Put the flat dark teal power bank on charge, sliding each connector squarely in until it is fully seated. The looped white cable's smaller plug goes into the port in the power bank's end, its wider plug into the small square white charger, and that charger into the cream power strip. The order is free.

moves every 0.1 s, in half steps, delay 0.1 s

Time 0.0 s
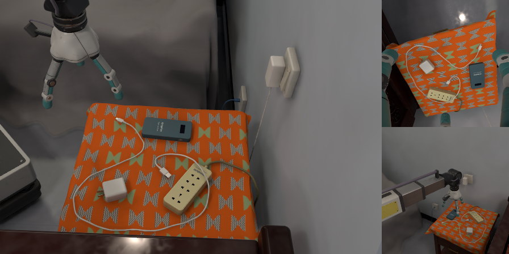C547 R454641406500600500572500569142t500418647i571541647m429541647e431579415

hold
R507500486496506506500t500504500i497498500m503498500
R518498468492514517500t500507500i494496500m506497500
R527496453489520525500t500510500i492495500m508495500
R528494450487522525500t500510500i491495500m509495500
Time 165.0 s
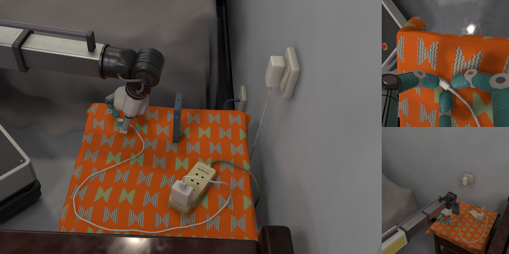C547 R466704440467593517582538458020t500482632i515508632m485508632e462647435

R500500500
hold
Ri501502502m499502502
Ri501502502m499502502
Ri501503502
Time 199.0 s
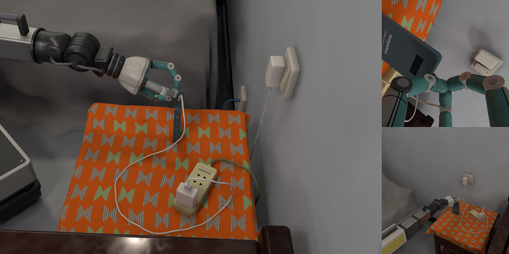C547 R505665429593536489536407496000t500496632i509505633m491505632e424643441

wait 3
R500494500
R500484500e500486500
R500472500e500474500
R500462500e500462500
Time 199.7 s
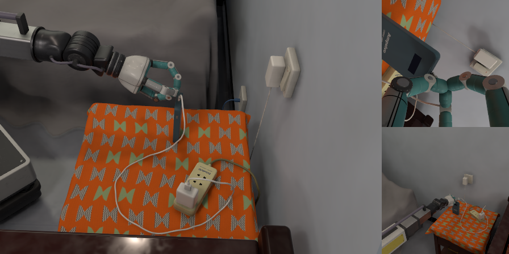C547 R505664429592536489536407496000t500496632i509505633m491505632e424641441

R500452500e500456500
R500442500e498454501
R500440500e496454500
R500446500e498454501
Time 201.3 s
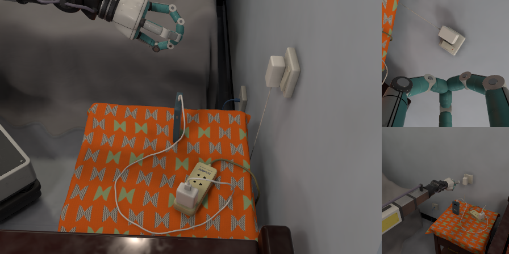C547 R505624429593535489535406496001t500496632i509505633m491505632e423602441

R499484498e502482499
hold
R500500500
hold
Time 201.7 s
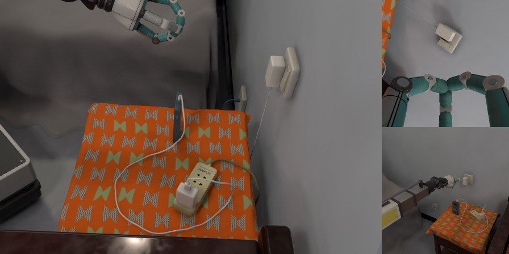C547 R505620429592536489536407496001t500496632i509505633m491505632e424597441

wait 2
Rt500496503i500500502m499500502
Rt500483511i512507511m486508512
Rt500458519i538522518m465520519
Rt500436513i549528514m450529514
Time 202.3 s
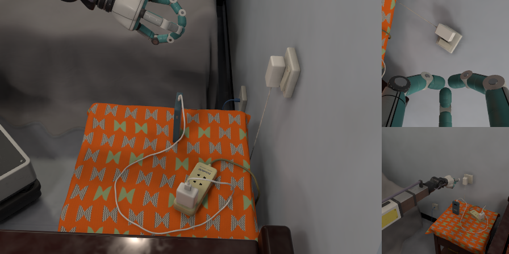C547 R505620429592536489536407496018t500485640i515509640m484509640e424597441

Rt500443503i547527503m453527503
Rt500465496i530517496m469518495
Rt500484496i516509495
hold
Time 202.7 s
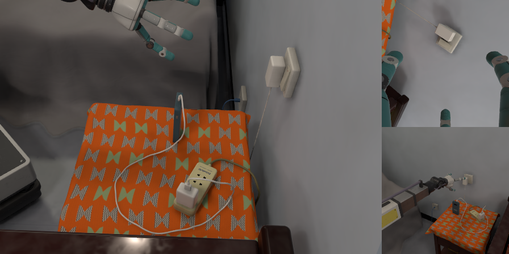C547 R505620429592536489536407496139t500422648i567538648m433539648e424597441

Ri503502499
hold
R502502499t500505500i498499500m502499500
R508522494497496512500t500509500i494497500m505497500
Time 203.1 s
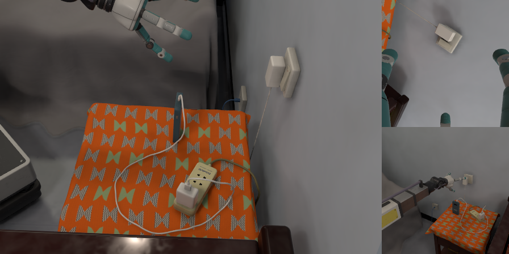C547 R505620429592536489536407496142t500418647i571541646m430541646e424597441

R518544487492490526500t500511500i492496500m507496500
R522556486490486531500t500510500i492495500m508495500
R520556487491486533500t500508500i491495500m509495500
R515554489492484532500t500506500i491495500m509495500
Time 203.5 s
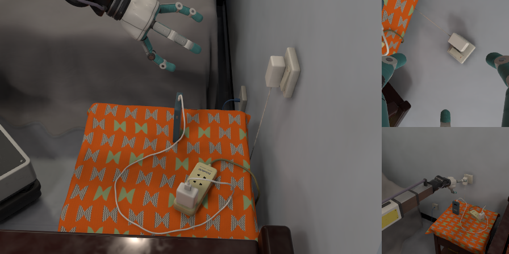C547 R509629427586551493552414504125t500431647i562536647m439536647e430597437

R514552492494480531500t500505500i490494500m510494500
R511548495496478530500t500505500i490494500m510494500
R509544496496478530500t500506500i490494500m510494500
R506540495497476528500t500507500i490494500m510494500
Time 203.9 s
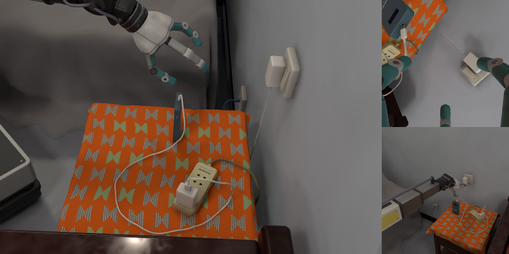C547 R511640426573569502568428516102t500438647i550529647m450529647e441597432

R505536496499474527500t500507500i490494500m510494500
R502532499501474526500t500508500i490494500m510494500
R501530502500472524500t500508500i490494500m510494500
R498526501502470523500t500508500i490494500m510494500
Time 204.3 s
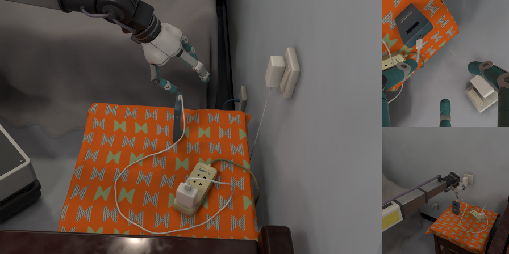C547 R511647426557581513575442531078t500447647i538522647m462522647e451597425

R498522501504470523500t500509500i490494500m510494500
R497516499505470520500t500510500i495497500m505498500
R496512502506470517500t500510500i495497500m505498500
R494508501507468516500t500511500i497499500
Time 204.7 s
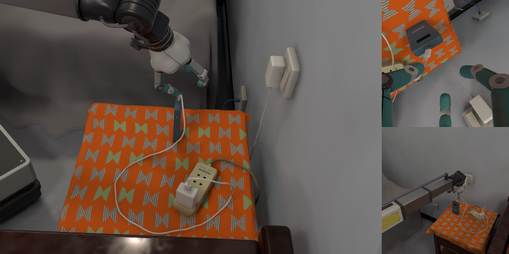C547 R510652427540588526575452546055t500459647i528516647m472517647e461597419

R494506501509468516500t500502499i498499499m502499499
R492502497509468516500t500505499i493496498m507496498
R492498497511468515500t500503500i499500500m500499500
R492494497512466512500i501501501
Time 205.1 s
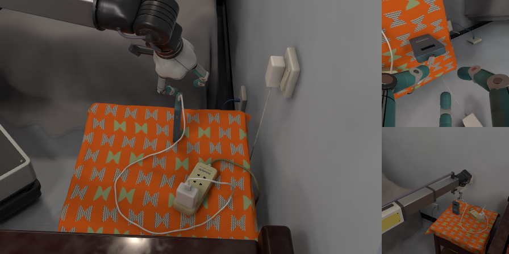C547 R508653427522590539567457560043t500466646i524514646m476514646e469598412

R492494497513466510500t500501500i501500500m500500501
R491490495513466510500t500502500i502501500m499501500
R490486493515470509500m499501500
R493488494511480506500
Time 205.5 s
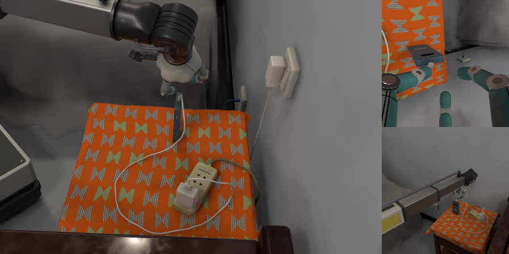C547 R506651426505586550554455571043t500469647i525514646m475514646e478598405

R497496497
hold
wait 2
R502510499e503510501
R502526499e503526501
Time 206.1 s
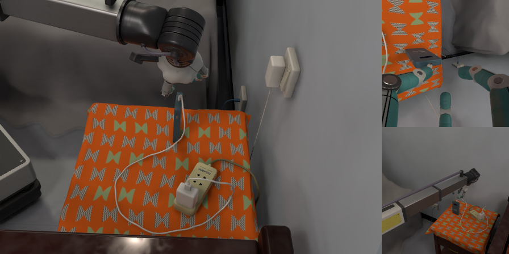C547 R505649426500585553551454573044t500470647i526515646m474515646e481597402

R500542500e501540502
R500550500e500546504
R500550500e500546504
R500542500e500542500
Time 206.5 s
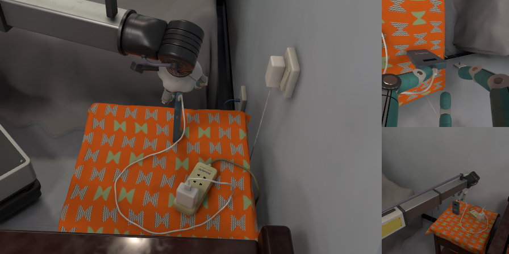C547 R505657426500585553551454573044t500470647i526515646m474515646e481605402

R500526500e500526500
hold
hold
hold
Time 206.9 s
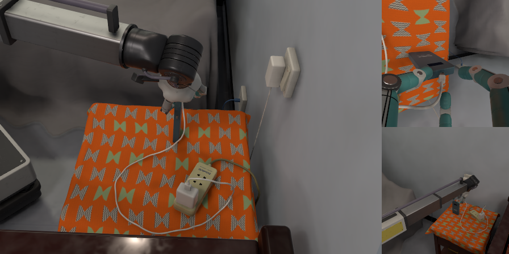C547 R505663426500584554551454573044t500470647i526515646m474515646e481611402

hold
R502500499501502506500t500502500i499499500m501499500
R503498497501506513500t500505500i496498500m504498500
hold
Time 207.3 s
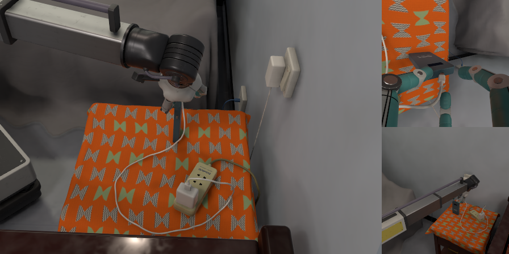C547 R506663426499584554553455572043t500471647i526515646m474515646e482611402

Rt500505500i496498500m504498500
Rt500505500i496498500m504498500
Ri496498500m504498500
R500500500498500501500t500502499i497498499m503498499
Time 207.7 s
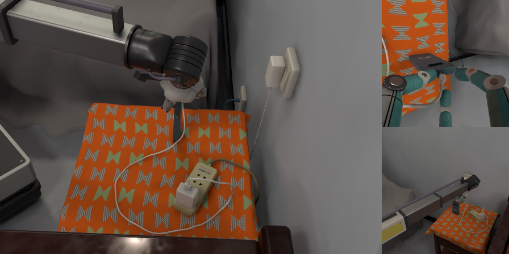C547 R506663426497584554555456571031t500478647i521512646m479512646e484611401

Rt500506498i492495497m508495497
Rt500499500i501500500m499500500
R500500500500500500500t500503499i497498499m503498499
Rt500497501i503502502m497501502
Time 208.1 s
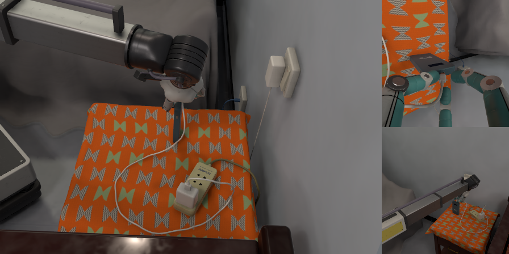C547 R506663426497584553555457571023t500480646i517510645m483510645e484611401

R500502500
R500506500
R500508500
R500508500
R500506500
